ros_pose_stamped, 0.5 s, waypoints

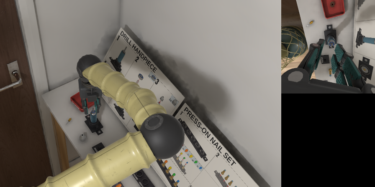R 682 -67 149, 0 1 -100, 73 -68 0, 29. Camera -33 -706 1505, 52 31 -80, 58 -81 7
pose: {position: {x: 0.6820, y: -0.0666, z: 0.1490}, orientation: {x: -0.917, y: -0.399, z: -0.001, w: 0.002}}
gripper: {position: 0.0291}

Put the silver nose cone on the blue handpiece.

pose: {position: {x: 0.6225, y: -0.0725, z: 0.1197}, orientation: {x: -0.986, y: -0.166, z: 0.002, w: 0.001}}
gripper: {position: 0.0384}
